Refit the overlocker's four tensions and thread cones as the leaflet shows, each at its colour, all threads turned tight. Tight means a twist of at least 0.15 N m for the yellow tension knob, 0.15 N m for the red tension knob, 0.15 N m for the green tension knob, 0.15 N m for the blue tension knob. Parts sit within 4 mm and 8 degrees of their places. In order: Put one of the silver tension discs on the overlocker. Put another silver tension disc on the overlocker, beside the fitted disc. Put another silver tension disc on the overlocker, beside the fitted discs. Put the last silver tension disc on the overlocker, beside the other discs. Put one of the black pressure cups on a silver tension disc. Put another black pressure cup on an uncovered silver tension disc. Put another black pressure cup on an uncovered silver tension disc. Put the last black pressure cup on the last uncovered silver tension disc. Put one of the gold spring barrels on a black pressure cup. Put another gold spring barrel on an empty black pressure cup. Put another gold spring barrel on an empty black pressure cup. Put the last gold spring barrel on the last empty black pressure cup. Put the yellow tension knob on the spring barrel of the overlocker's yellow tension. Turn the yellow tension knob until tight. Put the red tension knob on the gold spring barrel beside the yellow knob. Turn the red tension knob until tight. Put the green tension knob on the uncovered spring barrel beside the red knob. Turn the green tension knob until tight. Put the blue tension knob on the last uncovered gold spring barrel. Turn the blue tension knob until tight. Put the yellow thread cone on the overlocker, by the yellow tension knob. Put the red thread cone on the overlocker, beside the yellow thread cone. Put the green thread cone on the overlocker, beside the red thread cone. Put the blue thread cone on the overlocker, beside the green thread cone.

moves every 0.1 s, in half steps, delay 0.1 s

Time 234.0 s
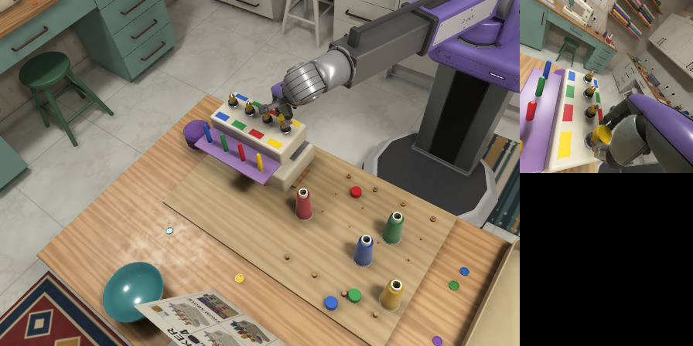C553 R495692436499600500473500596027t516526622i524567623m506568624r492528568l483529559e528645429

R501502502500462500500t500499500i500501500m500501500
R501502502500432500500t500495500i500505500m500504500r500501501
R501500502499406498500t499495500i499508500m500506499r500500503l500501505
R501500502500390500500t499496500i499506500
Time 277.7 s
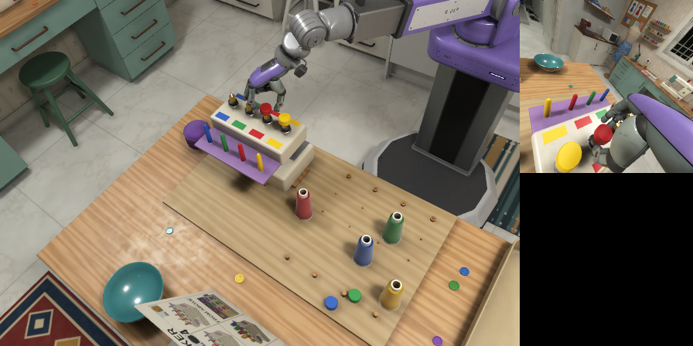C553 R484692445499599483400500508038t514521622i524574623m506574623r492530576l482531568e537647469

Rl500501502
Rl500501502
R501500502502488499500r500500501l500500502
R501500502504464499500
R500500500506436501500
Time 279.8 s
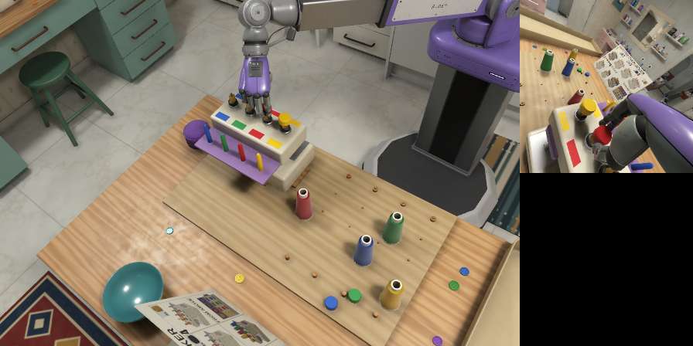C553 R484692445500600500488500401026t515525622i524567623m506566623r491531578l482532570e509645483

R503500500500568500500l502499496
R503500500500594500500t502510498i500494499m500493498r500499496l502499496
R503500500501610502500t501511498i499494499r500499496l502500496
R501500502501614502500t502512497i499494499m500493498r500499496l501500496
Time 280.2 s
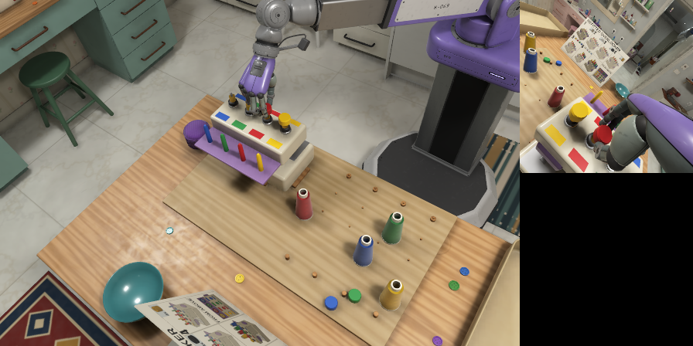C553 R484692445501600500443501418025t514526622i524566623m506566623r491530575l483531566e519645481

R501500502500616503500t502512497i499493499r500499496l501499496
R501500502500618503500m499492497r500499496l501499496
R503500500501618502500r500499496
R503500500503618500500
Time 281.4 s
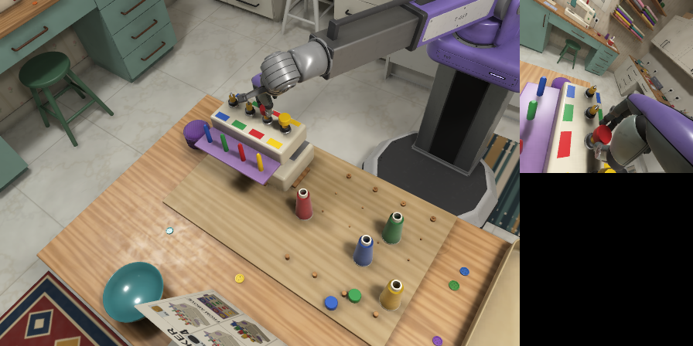C553 R483692445499600500478500597027t514525622i524567623m506567623r492528567l483531558e517644436

R501500502502496499500t501499500i500501500m500500499
R501502502502462499500t501499500i500501500m500501500
R501500502500432500500t501495500i500505500m500505500r500500501l500500501
R501500502499406498500t500495500i500507500m500508500r500500503l500499505
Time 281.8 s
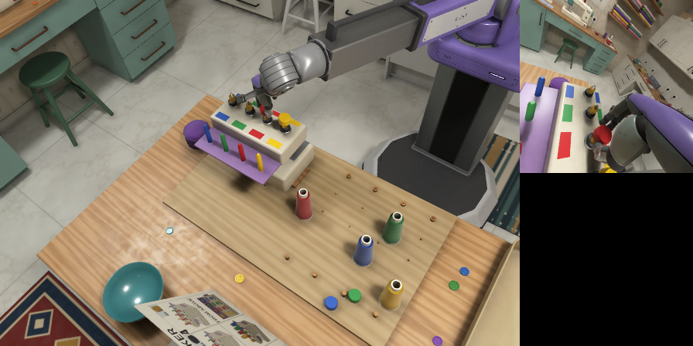C553 R483692445500600500459500591030t515524622i524569623m506569623r492528568l483531558e521644438

R503500500500390500500t500497500m500506500l499501509
R502500503498384501500i500503500r500501503l499501506
R502500503498384501500r500501503l500501504
R501500502498382501500r500501503l500501502
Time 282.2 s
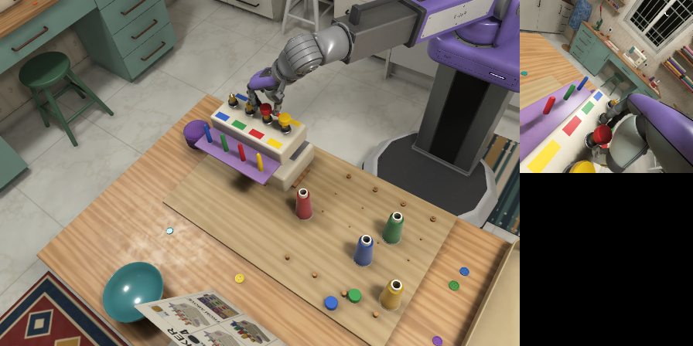C553 R484692445501600501407501537039t515520622i524574623m506574623r492529572l482531565e534645454

R501500502498382501500r499501503l500501502
R502500503496384501500r499501503l500501502
R501500504496384501500l500501502
R500500503496384501500r500501502l500501502
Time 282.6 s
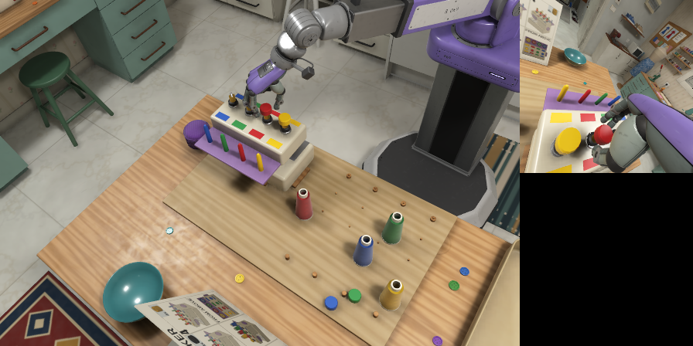C553 R484692445501600501409501458039t515521622i524574623m506574623r491530576l482532567e532646472

R500500503497384500500r500501502l500501502
R500498503497384500500
R500498503497394500500t500504500i500494500m500496500l500500503
R501498504497410500500t500506500i500492500m500495500
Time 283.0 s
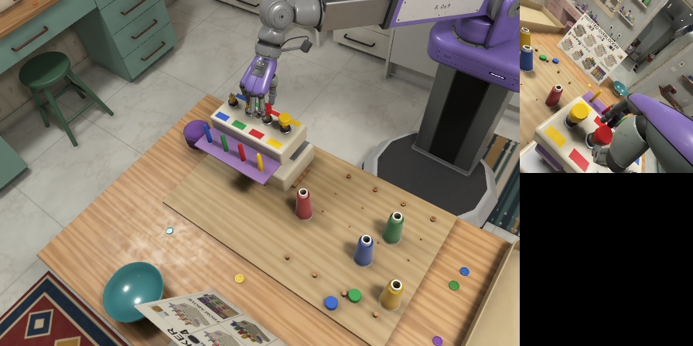C553 R484692445499600501456501410039t515521622i524574623m506574623r491531578l482533569e521645480

R502500503498438497500i499492500m500494500
R501500502498470497500t500505500i499492500m500494500
R501500502499490498500t500505500i500492499m500495500
Rt500500499i500497500m500494500
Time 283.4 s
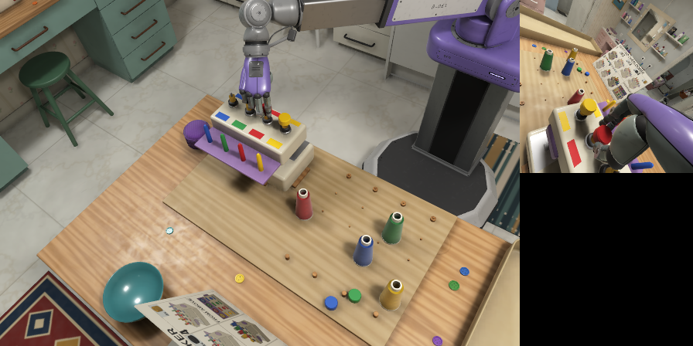C553 R484692445500600500491500400025t515526623i524565623m506567623r491531579l482532571e509645483

Rt500503498i500497499m500498499r500500499
R501500502500506500500t501508497i499495499m500497498r500500497l501500498
R502500503500526500500t501514496i499492498m500495497r500499496l501499496
R501500502500552500500t501512497i499493499m500495498r500499496l502499496
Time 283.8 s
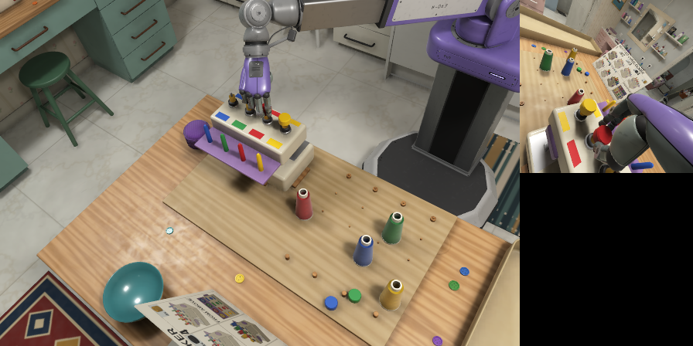C553 R484692445500600500485500401024t515526622i524564623m506567623r491531577l482532569e511645483

R501500502500582500500r500499496l502499496
R501500502500604500500m500494498r500499496l502500496
R501500502501614502500t502513497i498492498r500499496l501499496
R501500502501616502500m500493498r500499496l501499496
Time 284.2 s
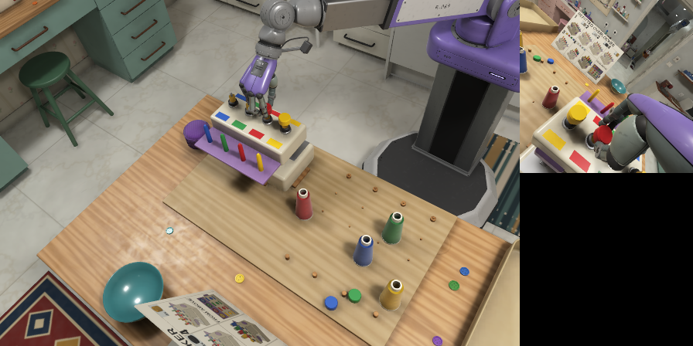C553 R484692445501600500428501431023t514527622i524564623m506567623r491530573l484531563e526645478

R502500503500616503500r500499496l500499496
R502500503500616503500t502512497r500499496
R501500502502616503500r500499496l500500497
R501500502503616500500r500499496
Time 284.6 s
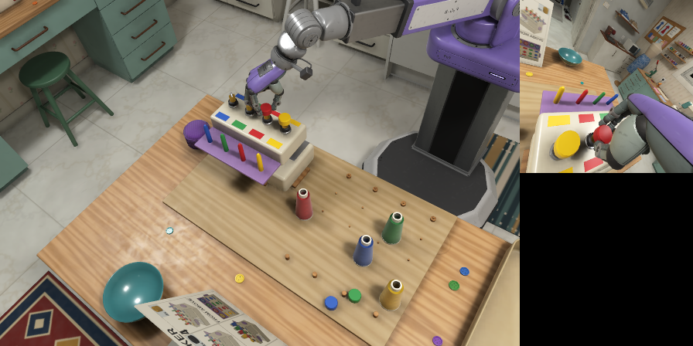C553 R483692445501600499400501503023t515528622i524565623m507567623r492529569l483530559e535646463

R501500502503616500500
R502500503503616500500r500500496l500501499
R502498503503618500500
R502498503502614499500t501509498i499493499m500495498r500500498
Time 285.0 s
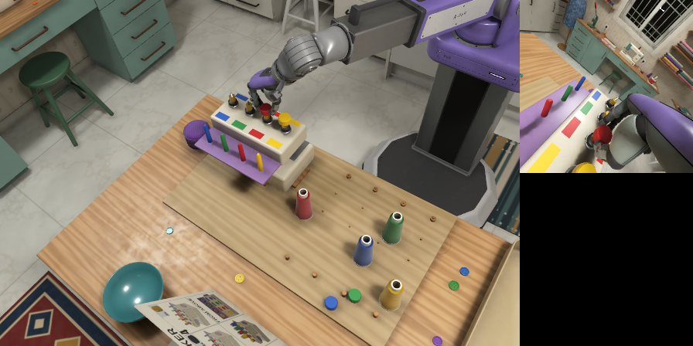C553 R483692445500600499432501574023t516527622i524565623m507567623r492528565l483531557e528645444

R501498502502598499500t500503499i500498499m500498499r500500501l500500501
R501498502502576499500t499500500i500501500m500501500
R503500500503546498500
R504500502503514498500t500499500i500501500m500501500
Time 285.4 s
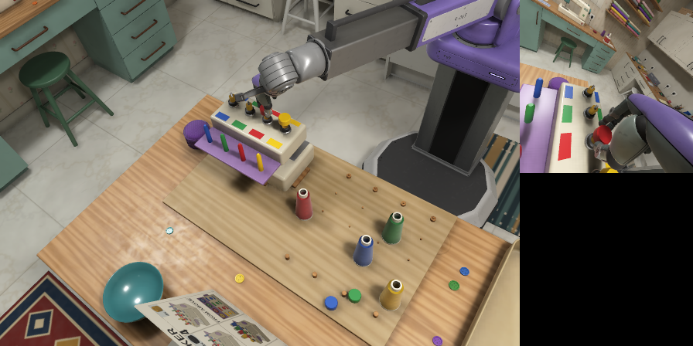C553 R483692445499600500480500598026t515526622i525566623m507568623r492528566l483531557e516644436

R502500503502478499500i500501500m500501500
R501500502499448498500t501497500i500504500m500503500
R501500502499418498500t500493500i500512500m500506500r500500503l500500504
R501502502500396500500i499508500m500505500r500501506l500500505
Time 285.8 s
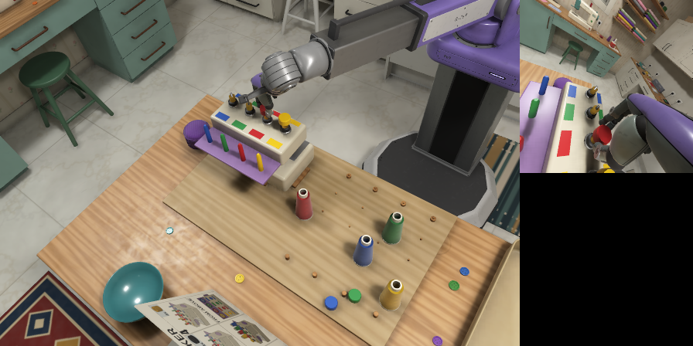C553 R483692445501600500451500587033t516523622i525571624m507571623r492528567l483531558e523644439

R502502503498386501500t500497500l500501508
R501500502498382501500i499499499l500500504
R501498502498382501500t500502500i500498499r499502505l500501508
R501500502498384501500r499502505
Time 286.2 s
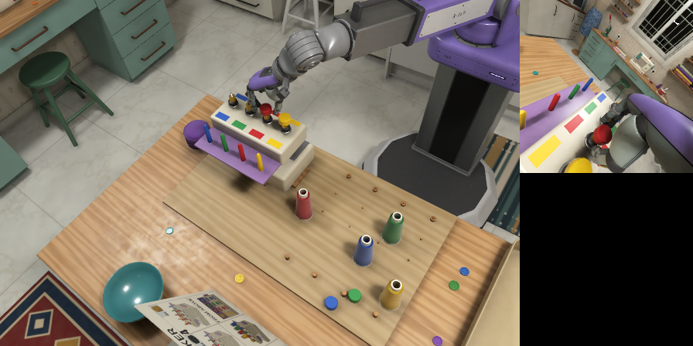C553 R483692445501600501404501527039t515520622i524575623m507574623r492529574l483531565e534645456

R502500503498382501500r500501503
R502500503497384502500r500501501
R501498504497384502500l500501502
R500500503496384501500
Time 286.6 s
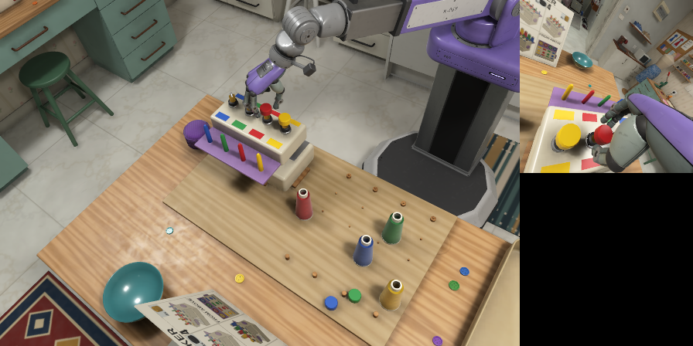C553 R484692445500600501413501450038t515521622i524574623m507574623r491531578l482532570e531646474

R500500503497382500500
R500500503497386500500t500502500m500497500
R500498503497402500500t500505500i500496500m500494500
R501498502497422500500t500505500
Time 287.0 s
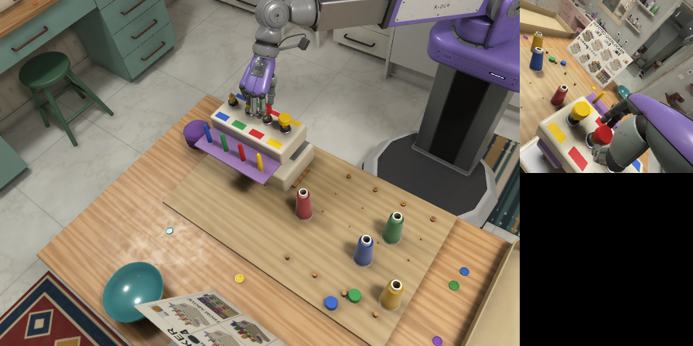C553 R484692445499600501471501404035t515523622i524573623m507572623r491532578l482532570e515645482

R501498502497454500500t500505500m500494500
R501500502t499500499i500496500m500494499
R501500502499496498500m500494499
Ri500496500m500499499
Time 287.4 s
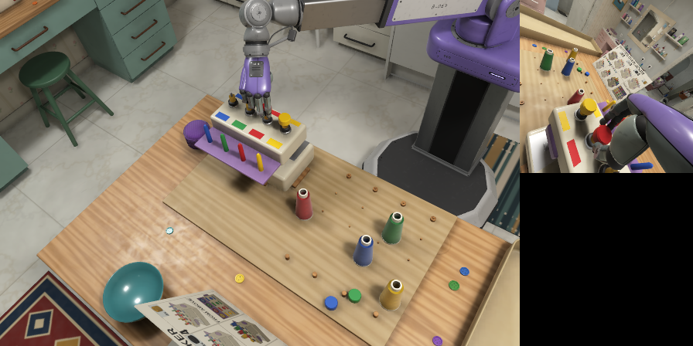C553 R484692445499600500491500400028t515524622i524568623m507567623r491532578l482532570e509645483

Ri500496500
R502500503500514500500i500496500
R502500503500538500500i500499500
R502500503500568500500t501505499i499498499m499497499r500499498l500500499
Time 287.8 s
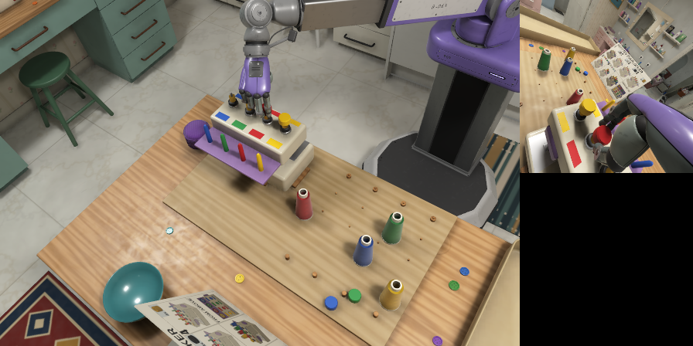C553 R484692445500600500480500402028t514524621i524566623m507567623r491532578l482532570e512645483

R501500502500594500500t501510498i499496499m499494499r500499496l501499497
R501500502501610502500t502512497i499495499m499493498l502499496
R500500503501616502500i499495499r500499496l502499496
R500500503500616503500t501510498i499494499m500493498r500499496l502500496
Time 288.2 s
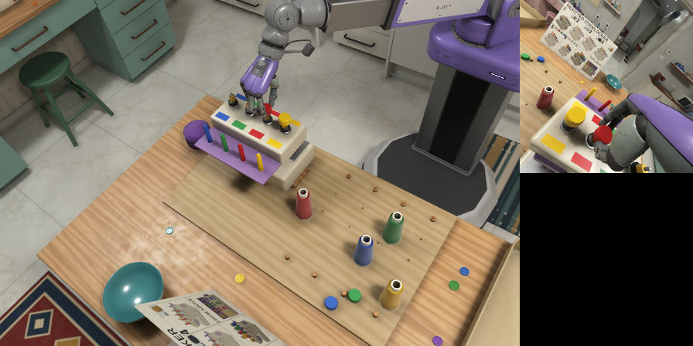C553 R484692445501600500421501438024t515527621i524565623m506566623r491531575l483531566e528646477

R501500502500616503500r500499496l501499496
R501500502501616502500t500510498r500499496l501499496
R500500503503616500500r500499496l501499496
R501500504503616500500
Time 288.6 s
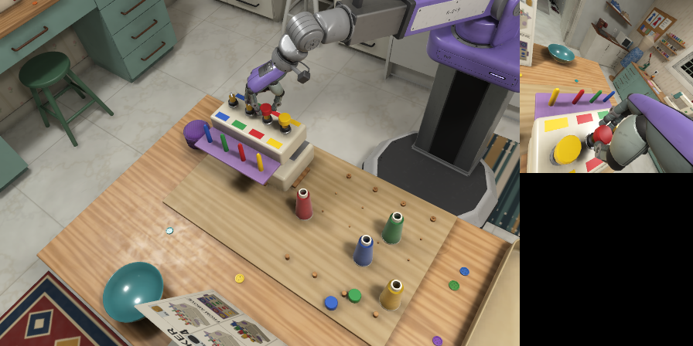C553 R483692445501600499401501512024t515527622i524565623m506566623r492529571l484530561e535645461

R502500503503618500500r500499496l500500498
R502500503503618500500
R502500503503618500500t499510497r500499496l500501499
R502500503503604500500t500505499i499497500m500496499r500500499
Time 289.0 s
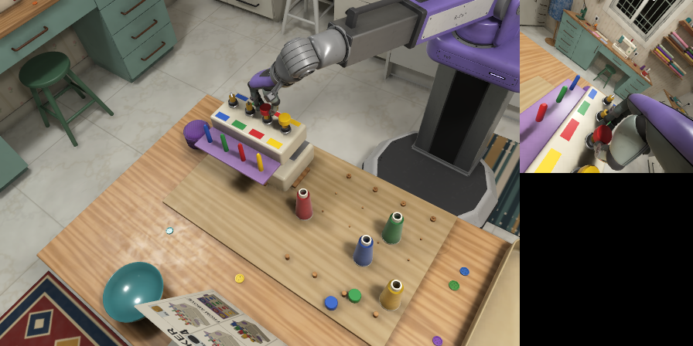C553 R483692445500600499441501581024t515527622i524565623m506566623r492528568l483530559e526645442

R502500503502586499500t499500500i499500500m500501500r500500501l500500501
R502500503502560499500t500499500i500501500
R501500502502530499500m500501500
R501500502502494499500t500499500i500501500m500501500
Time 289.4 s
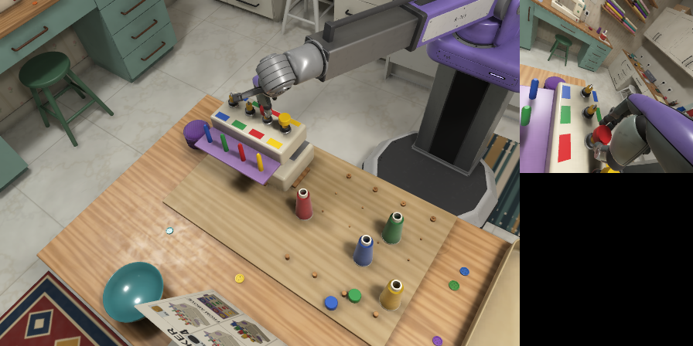C553 R483692445499600500482500598027t515525622i524567623m506568623r492528569l483530559e516644435

R501500502499462498500i500502500m500501500
R501502502499430498500t500495500i500508500m500505500r500501501
R501502502500406500500t500494500i500508499m500506500r500502504l500501506
R501500502500390500500t500495500i500505499r500502505l500501505
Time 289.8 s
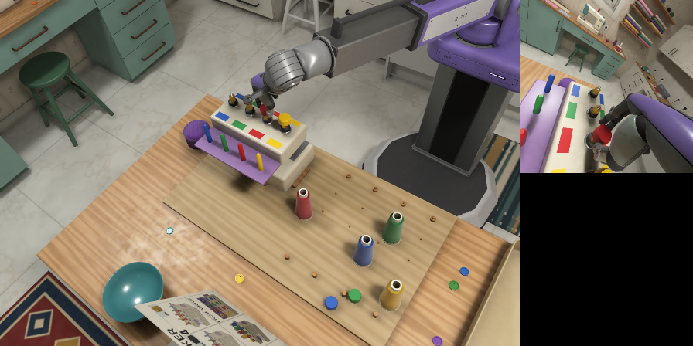C553 R483692445501600500451500587033t515523622i524571624m506571623r492529570l483530559e521644438

R501500502498384501500t500499500r500502506l499502509
R501500502498382501500t500501500r500501503
R501498502497382502500r499501503l499501505
R501498502497382502500
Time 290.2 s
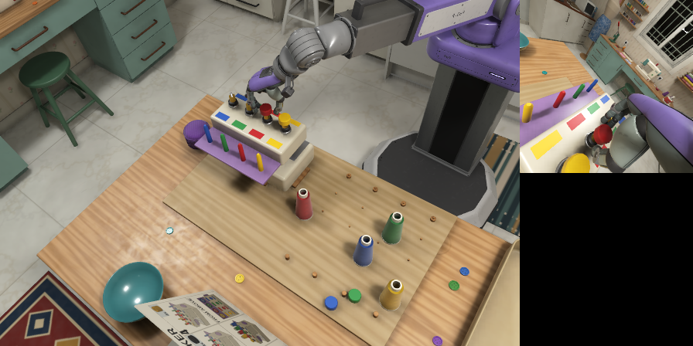C553 R484692445502600501402502518039t515520622i524574623m506574623r492531576l482532568e535645458

R501498502497382502500l500501502
R500498503497384502500r500500501
R501498504497384502500
R501500504496384501500
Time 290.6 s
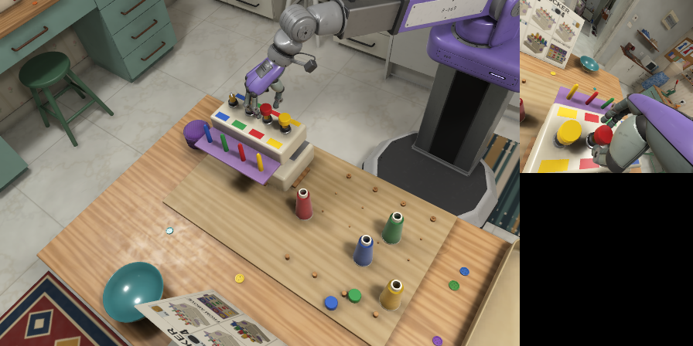C553 R484692445501600502419501442039t515521622i524574623m506574623r491532578l482532570e529646475

R500500503497382500500
R498498504497394500500t500503500i500498500m500495499
R498498504497412500500t500505500i500496500m500494499
R500498503497438500500m500494500
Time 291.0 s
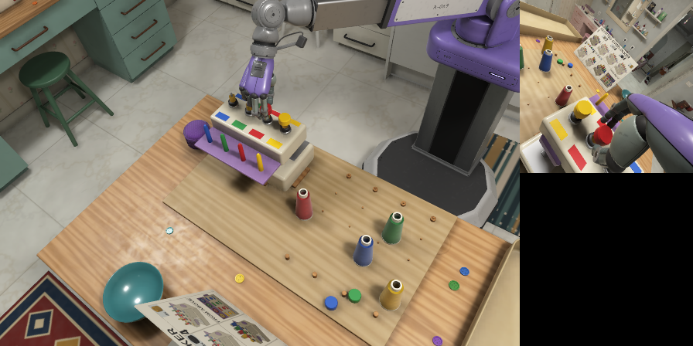C553 R484692445500600501477501403034t515523622i524573623m506571623r491532578l482533570e513645482

Rt500504500i500497500m500495500
Rt500504500i500497500m500496500
R501500502499498498500t500504500i500497500m500499500
R501500502t500499500i500497500
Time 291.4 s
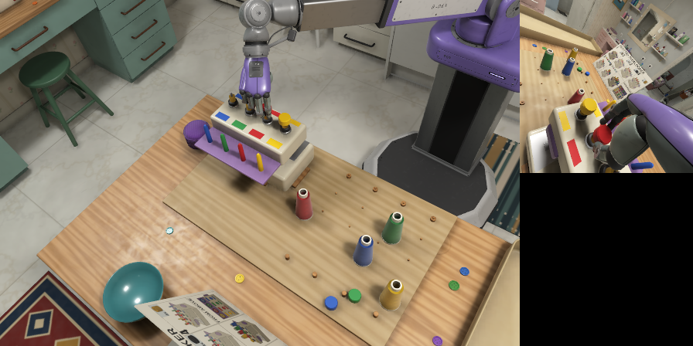C553 R484692445500600500491500400027t515526622i524569623m506568623r491532578l482533570e509645483

Ri500497501
Ri500496500
Ri500495500
Rt500505499i499497499m500497499r500500499
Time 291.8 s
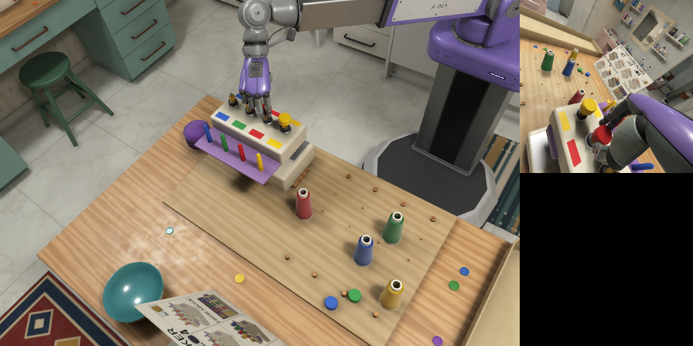C553 R484692445500600500491500400028t515524622i524566623m506568623r491532578l482533570e509645483

R504500502t500509498i499496499m500495498r500499497l501499498
Rr500499496l501499496
Rt501508498i499495499r500499496l502499496
Rt501509498m500495499r500499496l502499496
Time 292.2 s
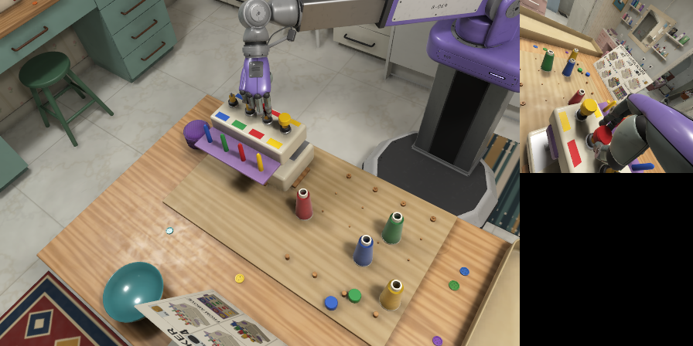C553 R484692445500600500491500400025t515526622i524566623m506567623r491531575l482532567e509645483

Rr500499496l502500496
R501500502500504500500r500499496l501499496
R501500502500526500500t501508498r500499496l501499496
R501500502500554500500r500499496l500500497
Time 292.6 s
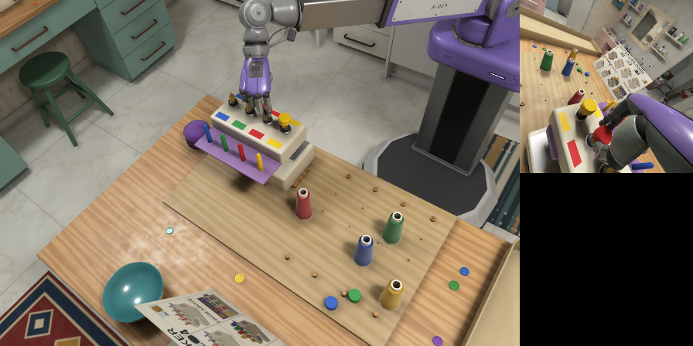C553 R484692445500600500485500401025t515526622i524566623m507567623r492529572l484530562e510645483

R503500500501582502500
R501500502501602502500t502510498i499494499r500499496l500500498
R502500503500612503500t502511497m499494498r500499496l500500498
R502500503500616503500t502512496i499493498m499493497r500500496
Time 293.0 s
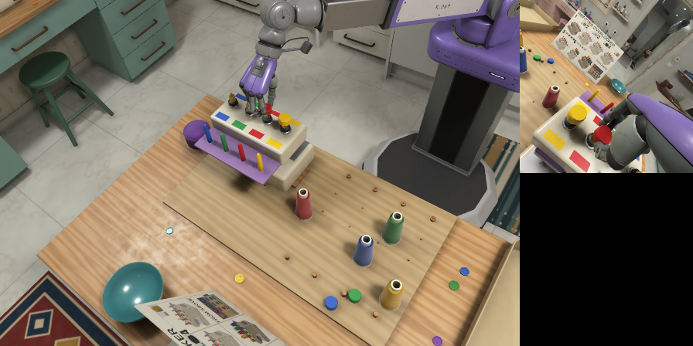C553 R484692445501600500428501430025t515527622i524566623m506567623r492528568l483530558e526646478

R503500500501616502500r500500496
R503500500501618502500t502511497i499492498
R501500502501618502500t502510497r500500497l501500500
R502500503501618502500
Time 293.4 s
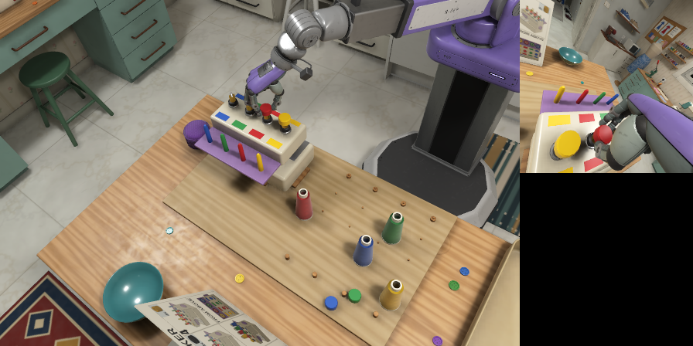C553 R484692445501600499400501503024t515528622i524566623m506567623r492528565l483531557e535646463

R502500503503616500500
R501500502503616500500
R501498502503616500500
R503498500503614500500t500508498i499494499m500495499
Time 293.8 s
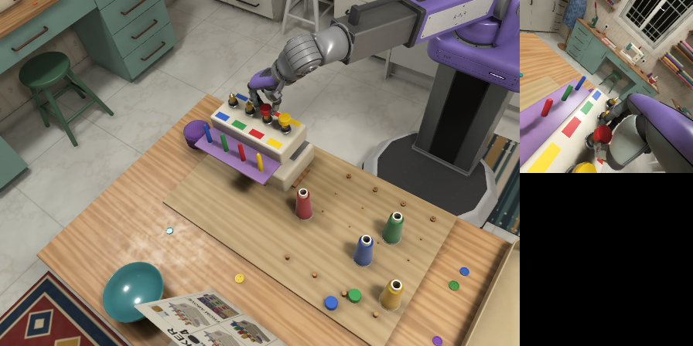C553 R483692445500600499432501574024t516527622i524566623m506567623r492528565l483531557e528645444

R503498500502598499500t500503500i500498500m500498500r500500499
R503498500502578499500t500499500i500501500m500501500r500500501l500500501
R504500502502546499500r499500500l499500500
R502500503502514499500i500501500m500501500r500500499l500500499
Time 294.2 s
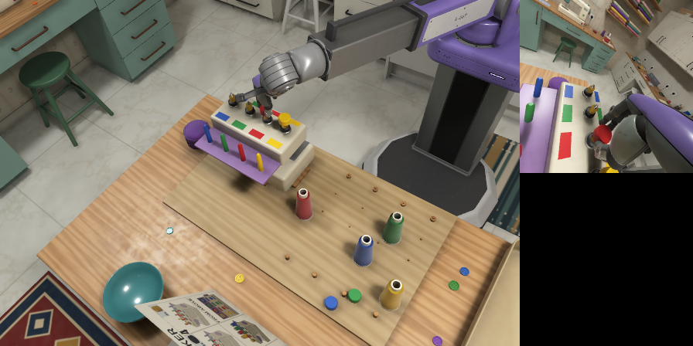C553 R484692445499600500480500598027t515526622i525568623m506568623r492528566l483531557e517644435

R501500502500478497500t500499500m500501500r500500499l501500500
R501500502500448497500t500497500i500503500m500503500l501500500
R501502502500418500500t500495500i499505500m500505500r500500503l500500502
R501502502500396500500t500496500i499505500l499500509
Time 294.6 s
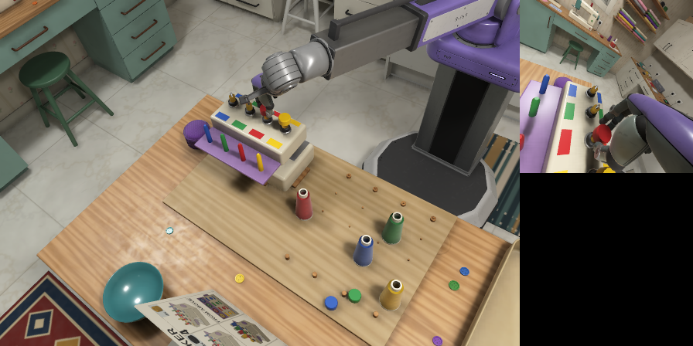C553 R484692445501600500451500587032t515524622i525571623m506571623r492528566l483531556e523645439

R501500502498386501500r499502509l499500507
R501500502498384501500l500501510
R502500503498384501500m501501500r500501505
R501500502498384501500r500501503l500502504
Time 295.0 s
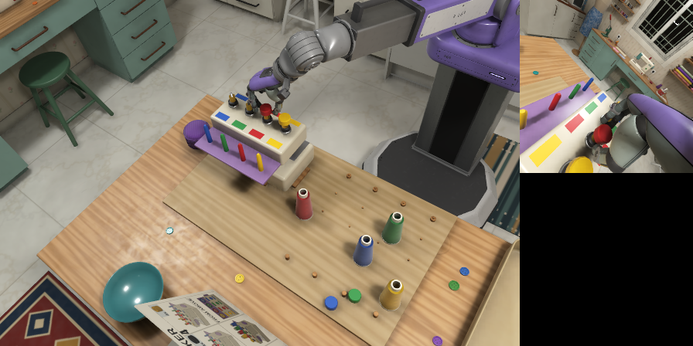C553 R484692445501600501404501527037t515521622i524574623m506573623r491530575l482531566e534646456

R502498503497384502500r500501503l500502504
R501498504497384502500l500501502
R501500504496384501500l500501502
R500500503497384500500l500500502
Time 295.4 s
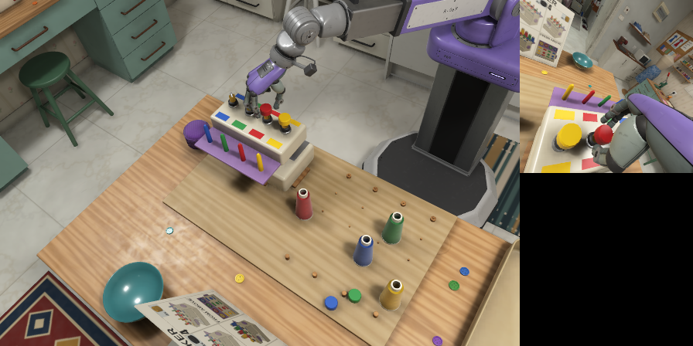C553 R484692445500600501409501459038t515521622i524574623m507574623r491531578l482532569e534646470

R500500503497384500500
R500498503497386500500t500501500i500494500m500498500
R500498503496402498500t500505500i500491500m500494500
R501498502496422498500i500491500
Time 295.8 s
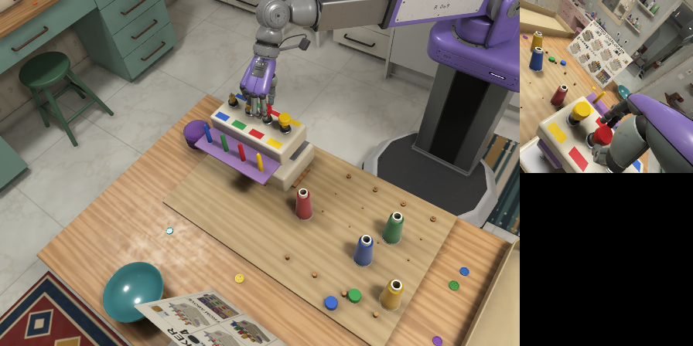C553 R484692445499600501471501404034t515522622i524570623m507572623r491531578l482532570e515645482

R500500503499454498500i500491499m500494500
R501500502499482498500t500501500i500492499m500494500
Rt499499500i500497500m500494500
Rm500497500
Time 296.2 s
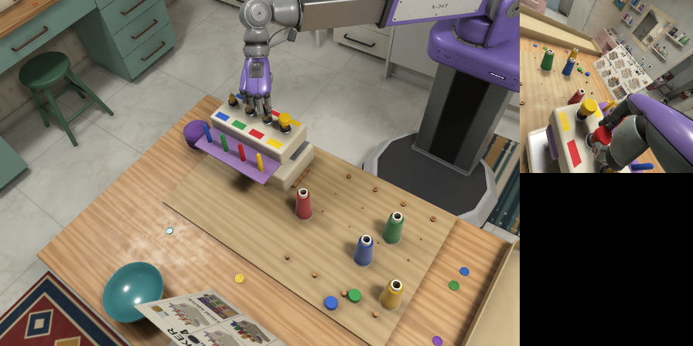C553 R484692445500600500491500400026t516524622i524564623m507565624r491531578l482532570e509645482

Rt500506499i499497500m499498499r500500499l501500500
R501500504500514500500t501511497i499495499m499497498r500499496l501500497
R501500504500538500500t501514496i499493498m499495497l502499496
R502500503500568500500t500510498i499493499m500495498r500499496
R501500502500594500500m500494498r500499496l502499496
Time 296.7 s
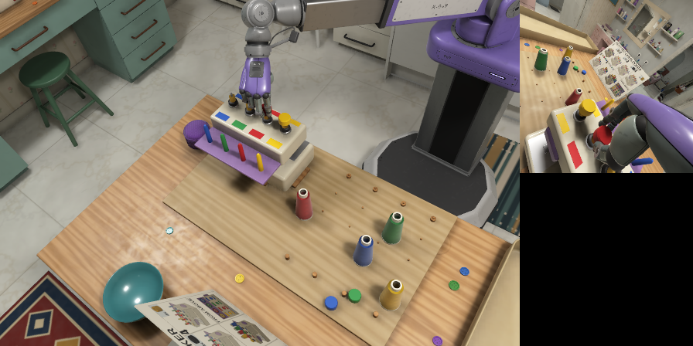C553 R484692445500600500474500403023t516527621i524564623m506566623r492530576l483532567e515645482

R501500502501610502500t501510498r500499496l501499496
R501500502501616502500i498492498m500493497r500499496l501499496
R502500503500616503500t502511497r500499496l501499496
R502500503500616503500r500499496l501500497
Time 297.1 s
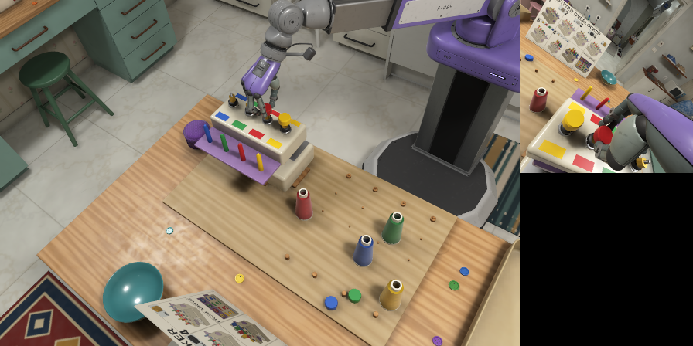C553 R484692445501600500416501446023t515527622i524564623m506566623r492529572l484530562e531646473

R502500503501616502500
R502500503503616500500t502509497r500499496l500500498
R502500503503618500500
R502500503503616500500r500500496l500501498
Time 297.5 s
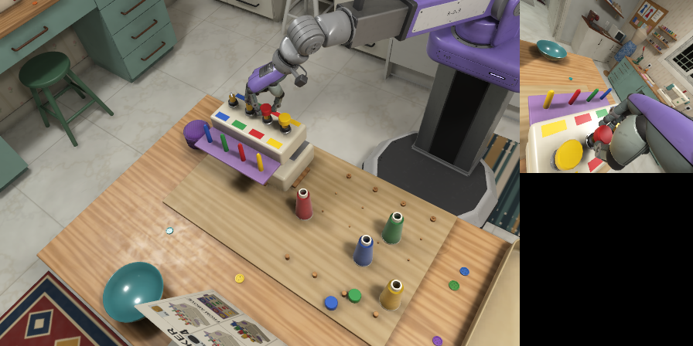C553 R483692445501600499403501523023t516527621i524565623m507567623r492528568l484530559e534645456

R502498503503616500500
R504498502503616500500
R504498502503608500500t500505499i499496499m500496499r500500499
R504498502502588499500t499500500i500501500m500501500r500500501l500499501
